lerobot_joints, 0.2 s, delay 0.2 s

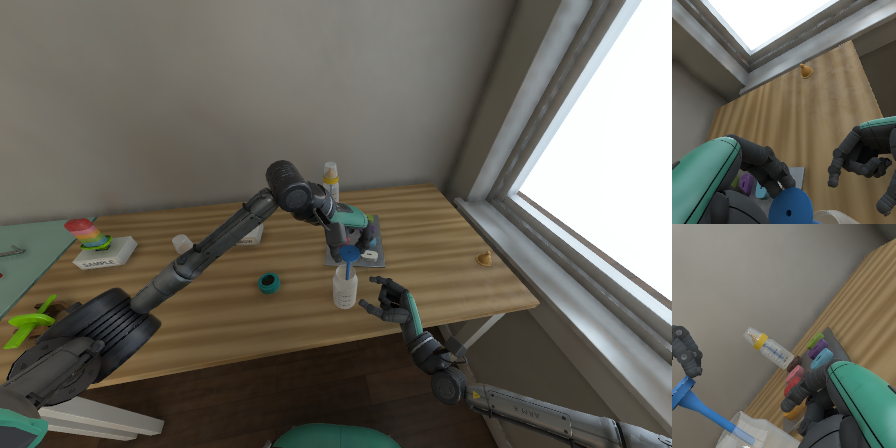R joints 28 54 -82 108 -89 -45 -136, 410 -53 94, 38 92 2, 92 -38 -1, 35, tips 15 12 125, 15 81 126, 7 43 74, -10 41 65, -21 39 59. L joints 47 28 -45 115 52 -82 6, 440 0 201, 0 -1 -100, -58 81 -1, 41, tips 15 -18 124, 24 -73 125, 6 -74 125, -10 -41 59, -22 -41 53. Torso joints 292. Base. Head 4 38. Camera 120 6 573, 74 5 -67, 7 -100 0
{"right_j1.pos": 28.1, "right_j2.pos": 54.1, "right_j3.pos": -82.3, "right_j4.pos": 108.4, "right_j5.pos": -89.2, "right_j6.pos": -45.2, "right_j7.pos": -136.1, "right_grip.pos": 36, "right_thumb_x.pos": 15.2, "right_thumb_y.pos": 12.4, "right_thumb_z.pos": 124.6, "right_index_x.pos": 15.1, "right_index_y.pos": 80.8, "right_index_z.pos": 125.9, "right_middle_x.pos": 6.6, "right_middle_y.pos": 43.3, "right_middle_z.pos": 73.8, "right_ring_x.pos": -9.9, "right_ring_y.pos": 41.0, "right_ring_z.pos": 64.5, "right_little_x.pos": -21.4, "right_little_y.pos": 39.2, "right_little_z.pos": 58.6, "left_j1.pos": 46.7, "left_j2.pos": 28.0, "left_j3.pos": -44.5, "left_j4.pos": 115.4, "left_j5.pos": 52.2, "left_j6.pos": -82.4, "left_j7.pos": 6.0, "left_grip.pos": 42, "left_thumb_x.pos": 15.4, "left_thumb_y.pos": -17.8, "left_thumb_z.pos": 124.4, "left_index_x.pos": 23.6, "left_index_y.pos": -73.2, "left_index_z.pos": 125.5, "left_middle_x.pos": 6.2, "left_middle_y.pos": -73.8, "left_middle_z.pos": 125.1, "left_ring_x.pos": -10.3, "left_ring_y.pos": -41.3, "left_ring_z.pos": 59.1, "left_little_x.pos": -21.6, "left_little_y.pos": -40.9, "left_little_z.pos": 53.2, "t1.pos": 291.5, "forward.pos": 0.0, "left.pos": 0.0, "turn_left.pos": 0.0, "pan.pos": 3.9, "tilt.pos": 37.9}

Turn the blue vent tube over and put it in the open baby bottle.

{"right_j1.pos": 26.6, "right_j2.pos": 54.8, "right_j3.pos": -82.2, "right_j4.pos": 108.7, "right_j5.pos": -86.1, "right_j6.pos": -44.9, "right_j7.pos": -141.9, "right_grip.pos": 36, "right_thumb_x.pos": 15.3, "right_thumb_y.pos": 12.4, "right_thumb_z.pos": 124.6, "right_index_x.pos": 15.2, "right_index_y.pos": 81.1, "right_index_z.pos": 125.9, "right_middle_x.pos": 6.6, "right_middle_y.pos": 43.3, "right_middle_z.pos": 73.6, "right_ring_x.pos": -9.9, "right_ring_y.pos": 40.0, "right_ring_z.pos": 65.8, "right_little_x.pos": -21.2, "right_little_y.pos": 39.2, "right_little_z.pos": 59.4, "left_j1.pos": 42.0, "left_j2.pos": 29.9, "left_j3.pos": -46.5, "left_j4.pos": 114.2, "left_j5.pos": 48.8, "left_j6.pos": -76.7, "left_j7.pos": 3.5, "left_grip.pos": 27, "left_thumb_x.pos": 15.1, "left_thumb_y.pos": -23.1, "left_thumb_z.pos": 123.6, "left_index_x.pos": 23.8, "left_index_y.pos": -70.8, "left_index_z.pos": 124.7, "left_middle_x.pos": 6.2, "left_middle_y.pos": -71.8, "left_middle_z.pos": 124.7, "left_ring_x.pos": -10.6, "left_ring_y.pos": -41.5, "left_ring_z.pos": 58.9, "left_little_x.pos": -21.1, "left_little_y.pos": -40.8, "left_little_z.pos": 53.0, "t1.pos": 291.5, "forward.pos": 0.0, "left.pos": 0.0, "turn_left.pos": 0.0, "pan.pos": 3.9, "tilt.pos": 38.0}
